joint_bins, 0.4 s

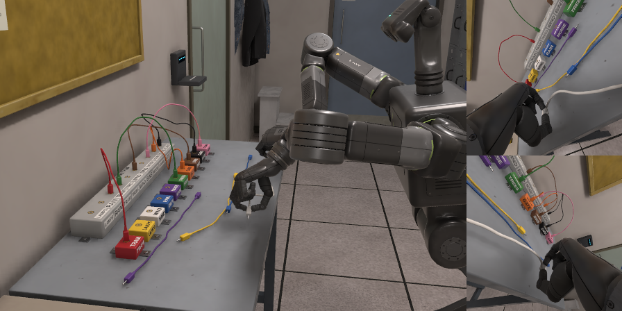R joints 127 28 -129 133 -128 99 -71, 455 -209 870, 17 -49 -86, 95 -15 27, 2, tips 18 34 107, 18 56 109, 6 44 62, -10 42 56, -22 42 51. L joints 116 37 -111 126 53 -96 86, 473 187 866, 5 41 -91, -100 -4 -7, 2, tips 18 -34 107, 18 -56 109, 7 -45 63, -10 -42 56, -22 -42 51. Torso joints 185. Base. Camera 343 1249 1376, 15 -94 -32, -99 -16 1

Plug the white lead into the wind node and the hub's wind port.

125 129 148 117 138 137 166 0 128 128 128 128 128 128 128 128 128 128 128 128 128 128 128 131 151 141 131 133 154 138 0 128 128 128 128 128 128 128 128 128 128 128 128 128 128 128 129 128 128 128
